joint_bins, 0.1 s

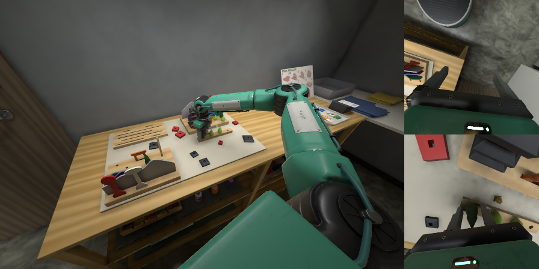R joints 99 54 -114 85 -83 73 9, 643 -406 46, 1 0 -100, 35 -94 0, 43. L joints 116 75 -96 124 107 -102 51, 431 364 255, 0 0 -100, 0 100 0, 110. Torso joints 546. Base. Head -34 39. Camera 125 -48 568, 64 -44 -63, -57 -82 0

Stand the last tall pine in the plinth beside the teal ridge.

128 128 128 128 128 128 128 34 128 128 128 128 128 128 128 255 128 128 128 128 128 128
